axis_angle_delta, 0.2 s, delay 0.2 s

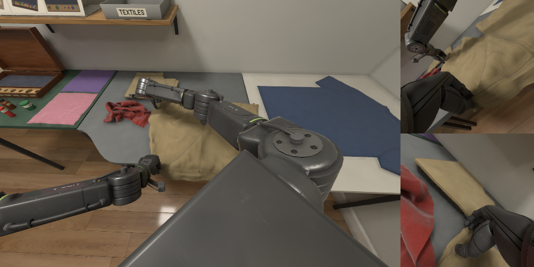R 702 -244 14, 1 0 -100, 76 -65 1, 40, tips 12 13 104, 18 66 105, 4 65 105, -11 66 102, -23 68 92. L 362 -49 22, 4 -3 -100, -73 68 -5, 0, tips 12 -31 105, 19 -44 106, 3 -43 107, -11 -38 102, -23 -40 92. Base. Head -41 54. Camera 108 -48 535, 44 -38 -81, -66 -75 0

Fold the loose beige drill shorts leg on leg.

right position: 0.0 0.0 0.0; rotation: 0.53 0.84 -0.09 0.3; gripper: 4.0; thumb: 0.0 0.0 0.0; index: 0.0 -0.1 0.0; middle: 0.0 0.1 0.1; ring: 0.0 0.0 0.0; little: 0.0 0.0 0.0
left position: 0.1 0.0 -0.1; rotation: 0.69 0.60 0.41 0.2; thumb: 0.5 -3.6 -2.0; index: -0.4 2.3 -1.2; middle: 0.1 1.4 -0.8; ring: 0.0 -0.1 0.1; little: 0.0 0.0 0.0
head: 0.1 0.0
